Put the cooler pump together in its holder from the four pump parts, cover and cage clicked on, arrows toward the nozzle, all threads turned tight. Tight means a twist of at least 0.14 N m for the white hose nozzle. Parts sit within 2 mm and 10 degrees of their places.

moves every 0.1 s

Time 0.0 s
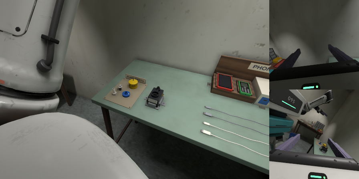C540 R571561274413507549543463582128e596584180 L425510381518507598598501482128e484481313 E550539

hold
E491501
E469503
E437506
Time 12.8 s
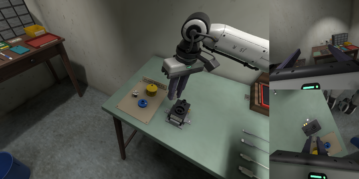C545 R541601339500600500406500465022e604549299 L330508239422507562563501578128e418479259 E488545

R533502497500486500500
R518505499500493500500
R506504500
R500502500500500499500
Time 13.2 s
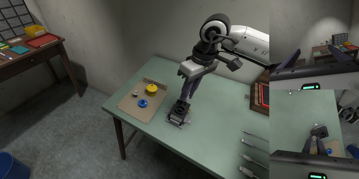C545 R550602338499600500412500453022e610548294 L330508239422507562563501578128e418479259 E488545

hold
hold
hold
R500502501
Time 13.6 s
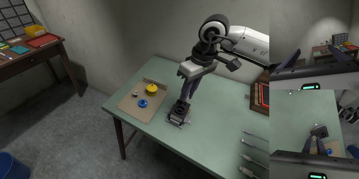C545 R550602338500600500412500453022e610548294 L330508239422507562563501578128e418479259 E488545

R500505501
R500507500
R500506500500502500500
R500504500500513500500
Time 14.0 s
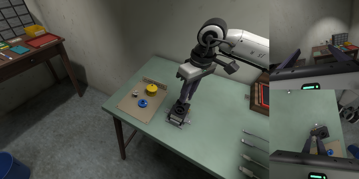C545 R550605338500600500410500456022e610549294 L330508239422507562563501578128e418479259 E488545

R500502500500528500500
R500502500500542500500
R500502500500551500500
R500502500500554500500
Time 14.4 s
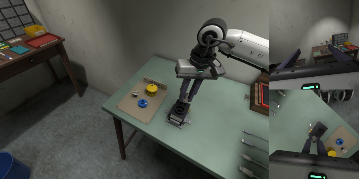C545 R550605338500600500402500519022e610550294 L330508239422507562563501578128e418479259 E488545

R500502500500555500500
R500502500500556500500
R500502500500556500500
R500502500500556500500
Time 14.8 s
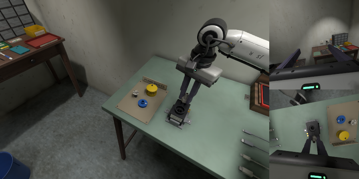C545 R551605338500600500438500579022e610551294 L330508239422507562563501578128e418479259 E488545

R500501500500556500500
R500501500500555500500
R500501500500555500500
R500501500500555500500
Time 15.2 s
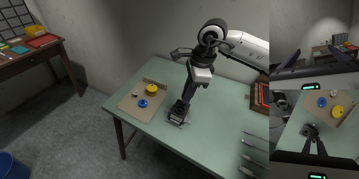C545 R551605338500600500527500596022e609552294 L330508239422507562563501578128e418479259 E488545

R500501500500555500500
R500501500500555499500
R500501500500555499500
R500501500500555500500e500500500
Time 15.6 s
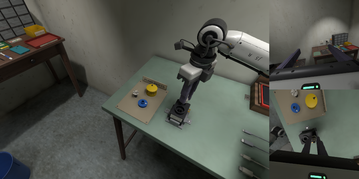C545 R550605338500600500589500546022e609554294 L330508239422507562563501578128e418479259 E488545

R500501500500555500500
R500501500500555500500
R500501500500555500500
R500501500499555500500
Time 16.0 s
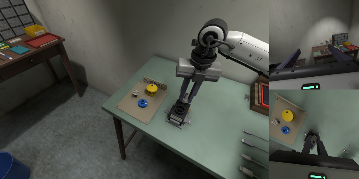C545 R551605338500600500594500466022e609554293 L330508239422507562563501578128e418479259 E488545

R500501500499555500500
R500501500500555500500
R500501500500555500500
R500500500499555500500
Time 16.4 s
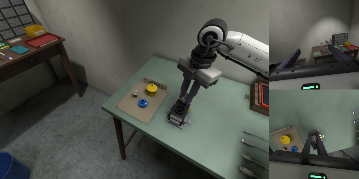C545 R550605338500600500539500408022e609555293 L330508239422507562563501578128e418479259 E488545

R500500500499554500500
R500500500500544500500
R500500500500531500500e501498500
R500500500499517500500
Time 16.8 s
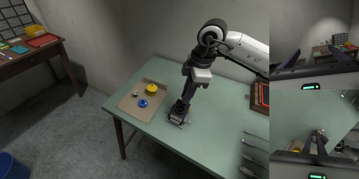C545 R550605338500600500482500402022e608556294 L330508239422507562563501578128e418479259 E488545

hold
hold
R500500500500500500512
hold
